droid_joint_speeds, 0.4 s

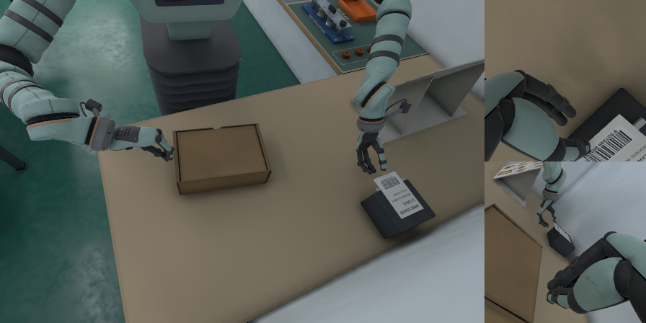R joints 45 51 -26 98 121 -68 -27, 518 -128 154, 11 41 -91, 22 88 42, 0, tips 12 33 105, 18 41 105, 3 41 105. L joints 75 76 -89 91 71 -44 -108, 620 412 73, 94 13 -32, 31 5 95, 26, tips 13 -20 104, 18 -58 106, 4 -59 105. Torso joints 228. Base. Camera 819 -87 628, -46 22 -86, 26 96 10

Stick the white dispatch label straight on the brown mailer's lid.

[0.00, 0.00, 0.00, 0.00, 0.00, 0.00, 0.00, 1.00, 0.001, 0.004, -0.002, 0.000, 0.000, 0.000, 0.000, 0.000, 0.000, 0.03, -0.04, -0.03, -0.09, 0.06, 0.04, -0.08, 0.79, 0.000, -0.013, 0.000, 0.000, 0.015, 0.000, 0.000, 0.010, 0.000, 0.001, 0.000, 0.000, 0.000]
